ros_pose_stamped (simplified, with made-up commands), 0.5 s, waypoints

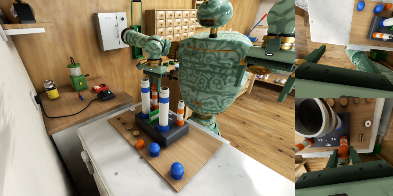R 417 -134 193, 1 1 -100, 0 -100 -1, 34. L 423 279 311, 9 -3 -100, -27 -96 1, 110. Camera 940 298 516, -64 -59 -49, -67 74 -4
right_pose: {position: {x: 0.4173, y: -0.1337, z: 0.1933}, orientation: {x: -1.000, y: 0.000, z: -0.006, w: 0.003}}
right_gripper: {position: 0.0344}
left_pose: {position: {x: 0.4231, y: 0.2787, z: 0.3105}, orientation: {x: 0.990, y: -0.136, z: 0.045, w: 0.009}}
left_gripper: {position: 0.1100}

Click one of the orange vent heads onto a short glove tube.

right_pose: {position: {x: 0.4170, y: -0.1343, z: 0.1915}, orientation: {x: -1.000, y: 0.000, z: -0.003, w: 0.001}}
right_gripper: {position: 0.0484}
left_pose: {position: {x: 0.4232, y: 0.2784, z: 0.3106}, orientation: {x: 0.990, y: -0.135, z: 0.045, w: 0.009}}
